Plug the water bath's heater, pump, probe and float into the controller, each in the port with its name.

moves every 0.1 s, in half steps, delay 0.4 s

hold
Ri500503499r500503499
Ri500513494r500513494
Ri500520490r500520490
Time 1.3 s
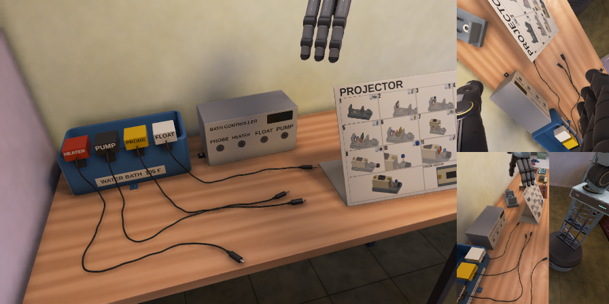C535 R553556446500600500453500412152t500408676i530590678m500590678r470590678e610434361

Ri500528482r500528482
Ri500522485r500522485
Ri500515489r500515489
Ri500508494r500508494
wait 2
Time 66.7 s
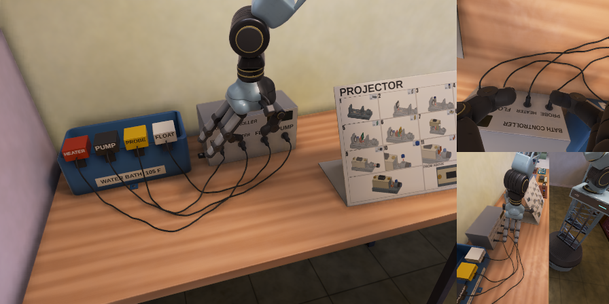C535 R505611434500599512406504467047t500464658i530623658m500535660r470625656e587464402

hold
hold
hold
hold
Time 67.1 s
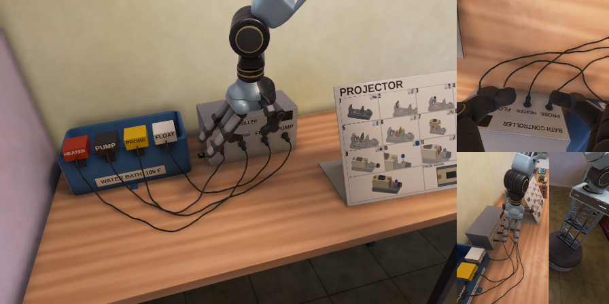C535 R505611434500599512406504467047t500464658i530623658m500535660r470625656e587464402

done
